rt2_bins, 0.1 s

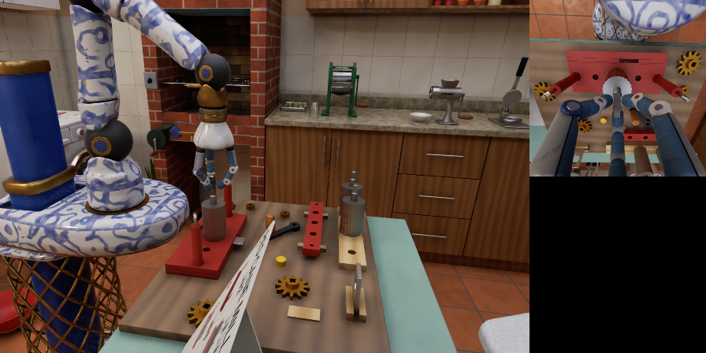R 345 -31 189, -3 0 -100, 46 89 -1, 15, tips 0 -17 146, 14 7 147, -13 7 145. Base. Camera 614 -768 496, -18 92 -35, 98 20 1

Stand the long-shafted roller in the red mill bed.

0 139 135 140 128 127 125 189 128 126 128 130 130 128 126 129 128 128 128 128
